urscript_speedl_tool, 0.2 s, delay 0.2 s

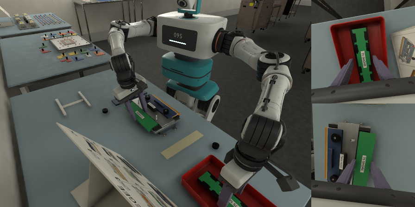R -73 504 620, 18 97 13, -78 23 -59, 49. L 213 520 262, 0 100 0, -81 0 -59, 64. Base. Camera 1404, 0 59 81, 100 0 0

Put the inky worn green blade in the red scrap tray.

speedl(in_tool([0.000, 0.000, 0.000, 0.00, 0.00, 0.00]), a=5) # right
rq_move(169) # right
speedl(in_tool([-0.015, -0.003, -0.159, 0.00, 0.00, -0.09]), a=5) # left
rq_move(151) # left
set_base([0.000, 0.000, 0.00])
